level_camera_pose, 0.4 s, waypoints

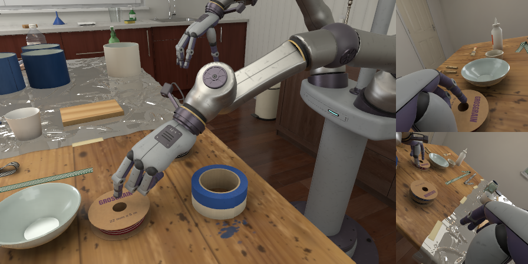R 7 193 907, 0 100 0, -84 0 -54, 106, tips 16 -12 136, 28 115 137, 5 116 138, -18 116 134. L -124 329 425, -40 91 7, 49 15 86, 31, tips 16 -14 137, 26 -88 138, 6 -36 99, -11 -31 88. Camera 378, 0 45 89, 100 1 0
R502548477500600500416500446106t500500500i500500500m500500500r500500500 L469582356460591507549515586031t500500500i500500500m500500500r500500500

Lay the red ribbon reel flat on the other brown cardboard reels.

L469589356455589509543513589031i499499499m500501500
